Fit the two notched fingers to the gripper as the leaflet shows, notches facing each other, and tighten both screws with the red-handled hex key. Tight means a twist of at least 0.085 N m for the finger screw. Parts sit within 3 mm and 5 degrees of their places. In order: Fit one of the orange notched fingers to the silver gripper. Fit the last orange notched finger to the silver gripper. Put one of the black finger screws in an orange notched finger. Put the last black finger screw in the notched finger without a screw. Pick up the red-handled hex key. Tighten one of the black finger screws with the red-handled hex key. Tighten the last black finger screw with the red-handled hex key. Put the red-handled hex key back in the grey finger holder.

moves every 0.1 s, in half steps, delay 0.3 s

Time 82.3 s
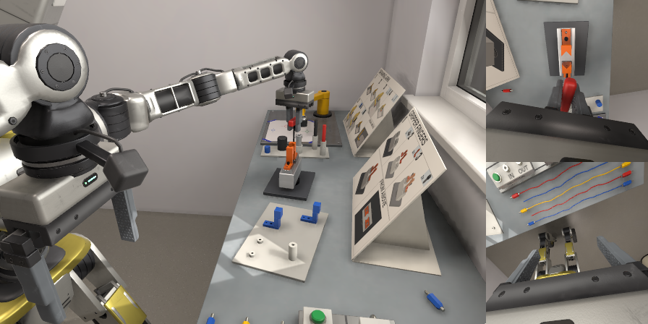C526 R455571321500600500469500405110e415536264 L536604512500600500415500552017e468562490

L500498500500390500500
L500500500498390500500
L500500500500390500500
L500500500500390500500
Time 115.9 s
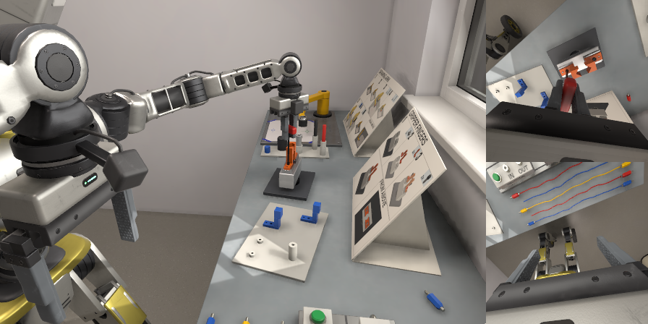C526 R455571321500600500469500405110e415535264 L529604493500600500578500562017e459565496

L500504500500578500500
L500502500500602500500
L500502500500606500500
L500502500500608500500
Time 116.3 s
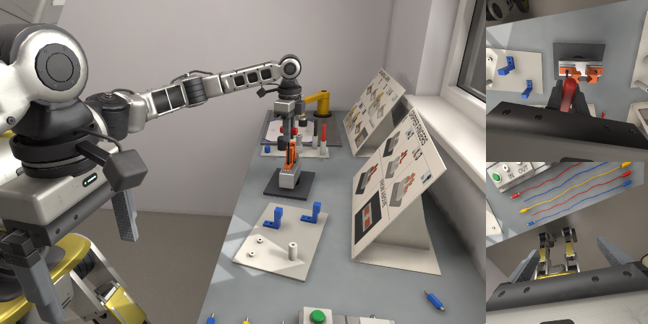C526 R455571321500600500469500405110e415535264 L529605493500600500558500581017e459565497

L500502500500608500500
L500502500500608500500
L500502500500608502500
Re500500502 L500502500500606502500e500494500
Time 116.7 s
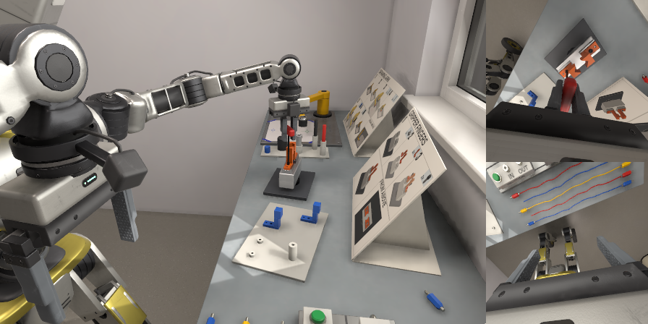C526 R455571321500600500469500405110e415535264 L529605493500600500599500515017e458565497

L500502500500606500500
L500502500500608500500
L500502500500608500500
L500502500500608500500
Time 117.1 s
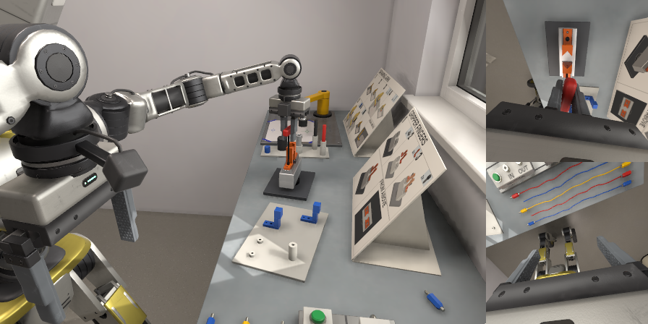C526 R455571321500600500469500405110e415535264 L529605493500600500585500447017e459565497

L500502500500606500500
L500502500500606500500
L500502500500608500500
L500502500500608500500
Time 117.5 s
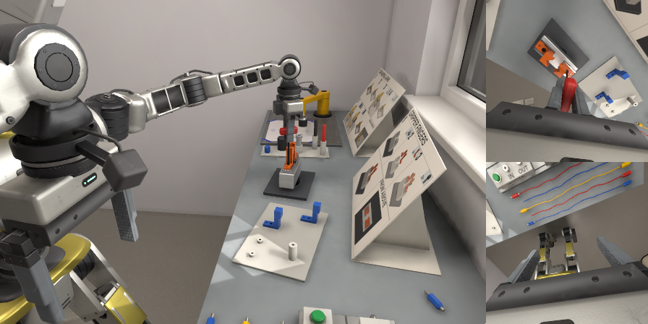C526 R455571321500600500469500405110e415535264 L529605493500600500509500400017e458565497

L500502500500608500500
L500502500500608500500
L500502500500606500500
L500502500500606500500
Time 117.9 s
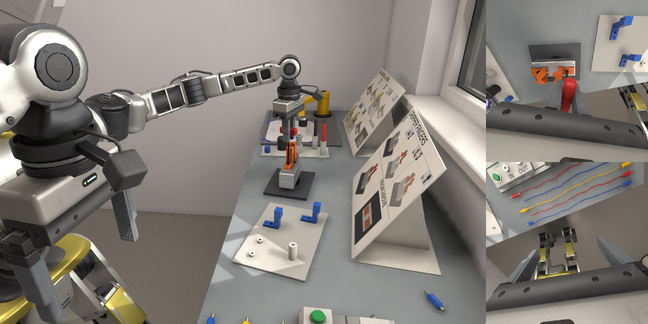C526 R455571321500600500469500405110e415535264 L529605493500600500434500425017e458565497

L500502500500608500500e500496502
L500502500500608500500
L500502500500606500500
L500502500500606500500
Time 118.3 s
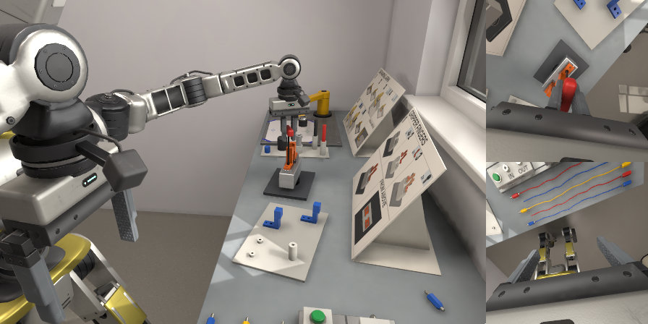C526 R455571321500600500469500405110e415535264 L529605493500600500401500486017e458565497

L500502500500600500500
L500502500500562500500
L500502500500522500500
hold
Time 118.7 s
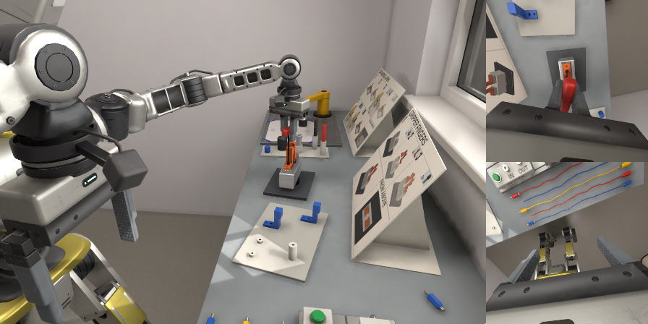C526 R455571321500600500469500405110e415535264 L529606493500600500422500563017e458565497

hold
L500496500500484500500
L500490500500462500500
L500490500500430500500
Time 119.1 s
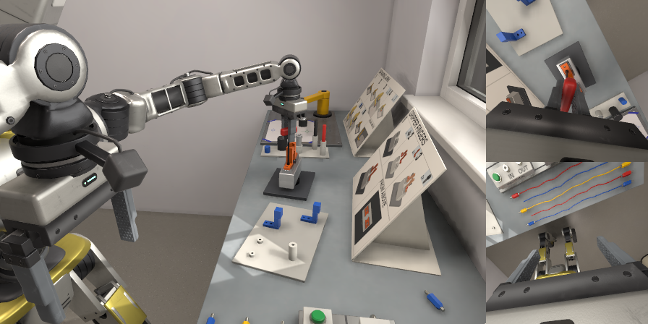C526 R455571321500600500469500405110e415535264 L529606493500600500452500587017e458565497

L500496500500404500500
L500500500500394502500e502496500
L500500500500392500500
L500498500500390500500
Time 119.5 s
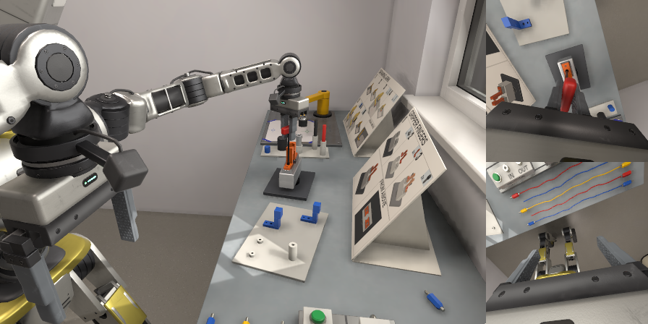C526 R455571321500600500469500405110e415535264 L529604493500600500428500570017e459565497

L500498500500390500500
L502500500500390500500
L500502500500390500500
L500500500500390500500
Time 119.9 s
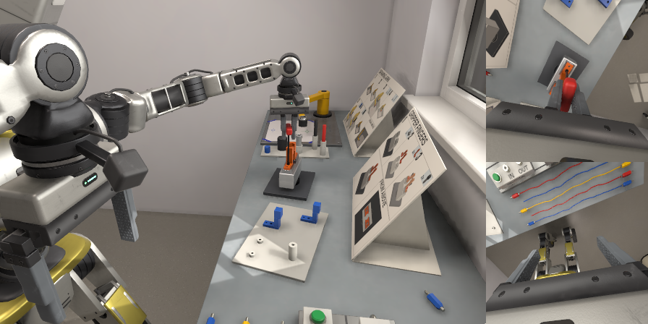C526 R455571321500600500469500405110e415535264 L529604493500600500400500495017e459565497

L500498500500390500500
L500500500500390500500
L500500500500390500500e500496502
L500500500500390500500
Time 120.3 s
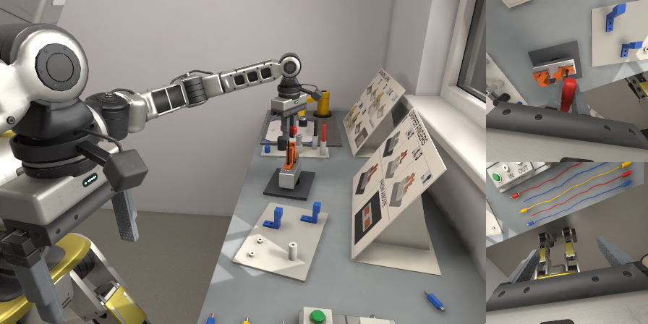C526 R455571321500600500469500405110e415535264 L529604493500600500429500430017e459565496

L500498500498390500500
L500500500498390500500
L500500500500390500500
L500500500500390500500
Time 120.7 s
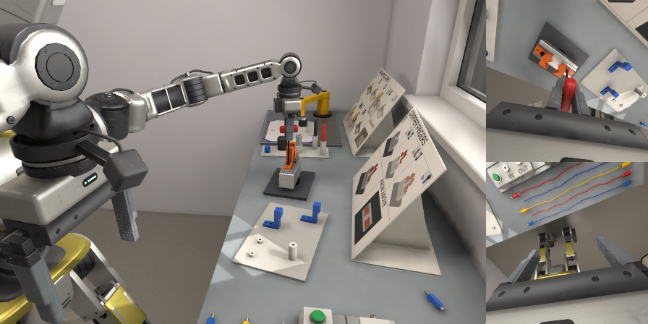C526 R455571321500600500469500405110e415535264 L529604493500600500515500401017e459565496

L500500500500390500500
L500500500500390500500
L500500500500390500500e500496502
Re504508500 L500500500500390500500
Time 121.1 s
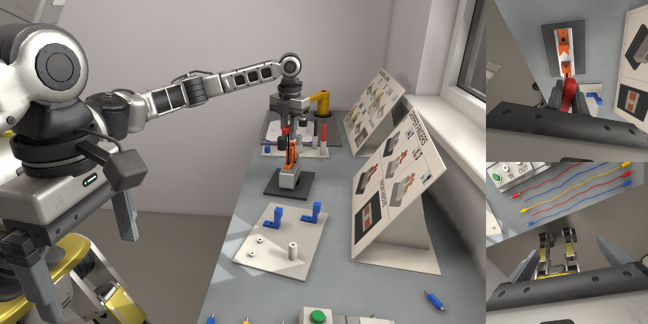C526 R455571321500600500469500405110e415535264 L529604493500600500577500437017e459565496

L500498500500390500500
L500500500500392500500
L500502500500396500500e498494504
L500506500500420500500
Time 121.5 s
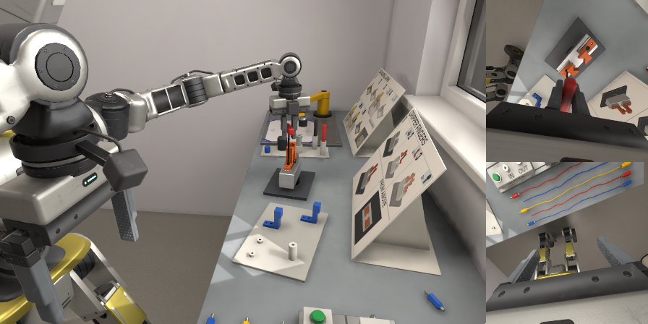C526 R455571321500600500469500405110e415535264 L529604493500600500597500525017e459565496

L500508500500456500500
L498508500500520500500
L500504500500578500500
L500502500500604500500
